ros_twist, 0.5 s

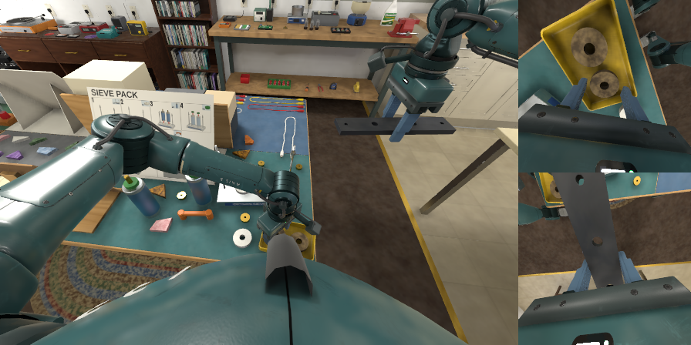R 507 -246 1104, 0 -1 -100, 99 11 0, 47. L 361 -17 835, 1 0 -100, -73 69 0, 62. Base. Head 6 49. Camera 107 8 1379, 66 7 -75, 10 -99 0

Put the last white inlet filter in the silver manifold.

right_twist: {linear: {x: 0.000, y: 0.000, z: 0.000}, angular: {x: 0.00, y: 0.00, z: 0.00}}
right_gripper: {position: 0.036}
left_twist: {linear: {x: -0.013, y: 0.111, z: 0.051}, angular: {x: 0.00, y: 0.00, z: 0.00}}
left_gripper: {position: 0.069}
cmd_vel: {linear: {x: 0.000, y: 0.000}, angular: {z: 0.000}}
head: {pan: 0.00, tilt: 0.00}
